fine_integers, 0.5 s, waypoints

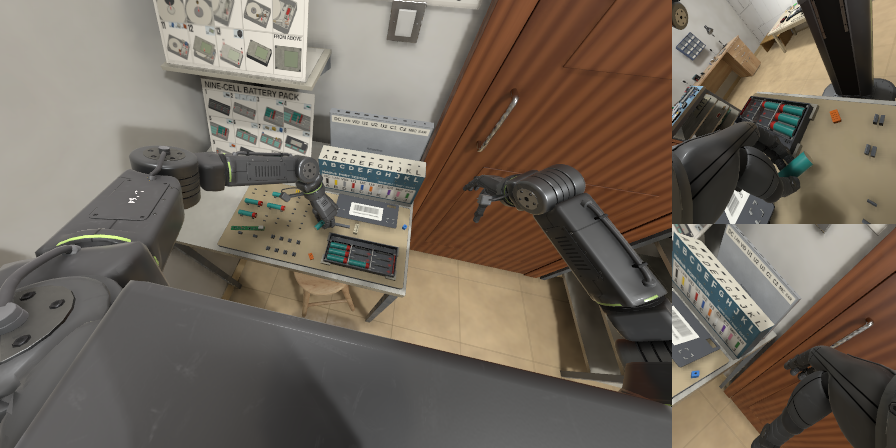R 527 -263 215, 0 0 -100, 99 14 0, 81, tips 13 -10 103, 18 89 104, 3 89 105, -11 90 102, -24 88 86. L 471 135 65, 9 14 -99, 48 86 16, 14, tips 13 -25 105, 20 -51 106, 5 -52 105, -8 -35 47, -18 -35 42. Base. Head 12 60. Camera 120 14 695, 49 10 -87, 21 -98 0
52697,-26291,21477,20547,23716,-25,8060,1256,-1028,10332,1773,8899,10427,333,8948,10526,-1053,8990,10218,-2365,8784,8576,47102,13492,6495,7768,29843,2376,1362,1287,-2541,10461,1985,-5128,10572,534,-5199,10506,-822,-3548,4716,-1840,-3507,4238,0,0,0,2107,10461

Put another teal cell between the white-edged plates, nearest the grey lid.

52672,-26326,21469,20549,23724,-13,8060,1253,-1026,10332,1776,8898,10428,330,8947,10526,-1056,8989,10218,-2368,8783,8577,41746,280,6295,20335,21590,2577,84,1501,-3830,10065,1915,-4406,10363,504,-4805,10344,-826,-3592,4667,-1787,-3415,4309,-2,0,-1,2007,10433
